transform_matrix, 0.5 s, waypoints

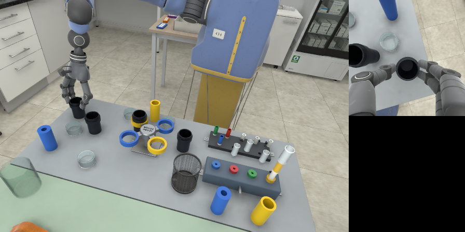R 782 -487 970, 26 -5 -96, -17 -99 0, 51, tips 0 -36 176, 15 37 178, -15 37 178. Base. Camera 1322 143 1549, -73 -25 -64, -39 92 9
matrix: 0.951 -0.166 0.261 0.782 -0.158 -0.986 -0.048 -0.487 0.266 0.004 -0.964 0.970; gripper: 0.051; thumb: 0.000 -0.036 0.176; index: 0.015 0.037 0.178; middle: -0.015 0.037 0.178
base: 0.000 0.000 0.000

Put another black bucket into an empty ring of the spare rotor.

matrix: 0.954 -0.151 0.258 0.785 -0.145 -0.989 -0.043 -0.472 0.261 0.004 -0.965 1.038; gripper: 0.036; thumb: 0.000 -0.018 0.172; index: 0.015 0.021 0.175; middle: -0.015 0.021 0.175
base: -0.001 0.000 -0.001
